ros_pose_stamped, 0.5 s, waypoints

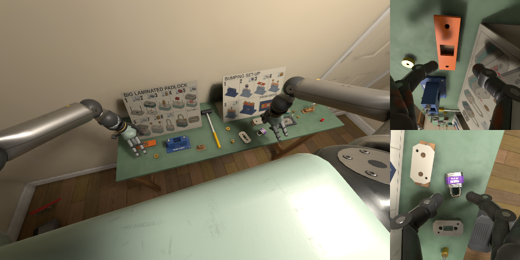R 408 -552 963, 8 -28 -96, -97 -26 -1, 32, tips 0 -26 145, 23 103 129, 0 24 146, -23 103 129. L 550 179 919, -1 -31 -95, 100 -5 0, 50, tips 0 35 145, 23 -101 130, 0 -33 147, -23 -101 130. Base. Head -16 58. Camera 121 -21 1601, 50 -15 -85, -28 -96 0
right_pose: {position: {x: 0.4078, y: -0.5523, z: 0.9635}, orientation: {x: 0.783, y: -0.604, z: 0.120, w: 0.089}}
right_gripper: {position: 0.0321}
right_thumb: {thumb_x: 0.0000, thumb_y: -0.0261, thumb_z: 0.1447}
right_index: {index_x: 0.0230, index_y: 0.1027, index_z: 0.1288}
right_middle: {middle_x: 0.0000, middle_y: 0.0237, middle_z: 0.1462}
right_ring: {ring_x: -0.0230, ring_y: 0.1027, ring_z: 0.1288}
left_pose: {position: {x: 0.5498, y: 0.1786, z: 0.9190}, orientation: {x: 0.715, y: 0.681, z: -0.114, w: 0.111}}
left_gripper: {position: 0.0499}
left_thumb: {thumb_x: 0.0000, thumb_y: 0.0351, thumb_z: 0.1446}
left_index: {index_x: 0.0230, index_y: -0.1013, index_z: 0.1304}
left_middle: {middle_x: 0.0000, middle_y: -0.0325, middle_z: 0.1467}
left_ring: {ring_x: -0.0230, ring_y: -0.1013, ring_z: 0.1304}
base: {forward: 0.0000, left: 0.0000, turn_left: 0.000}
head: {pan: -0.286, tilt: 1.021}

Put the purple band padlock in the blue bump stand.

right_pose: {position: {x: 0.4086, y: -0.5567, z: 0.9468}, orientation: {x: 0.781, y: -0.606, z: 0.120, w: 0.094}}
right_gripper: {position: 0.0438}
right_thumb: {thumb_x: 0.0000, thumb_y: -0.0331, thumb_z: 0.1447}
right_index: {index_x: 0.0230, index_y: 0.1028, index_z: 0.1287}
right_middle: {middle_x: 0.0000, middle_y: 0.0307, middle_z: 0.1462}
right_ring: {ring_x: -0.0230, ring_y: 0.1028, ring_z: 0.1287}
left_pose: {position: {x: 0.5500, y: 0.1784, z: 0.9189}, orientation: {x: 0.715, y: 0.681, z: -0.114, w: 0.111}}
left_gripper: {position: 0.0491}
left_thumb: {thumb_x: 0.0000, thumb_y: 0.0344, thumb_z: 0.1445}
left_index: {index_x: 0.0230, index_y: -0.1033, index_z: 0.1291}
left_middle: {middle_x: 0.0000, middle_y: -0.0323, middle_z: 0.1463}
left_ring: {ring_x: -0.0230, ring_y: -0.1033, ring_z: 0.1291}
base: {forward: 0.0000, left: 0.0001, turn_left: 0.000}
head: {pan: -0.284, tilt: 1.019}
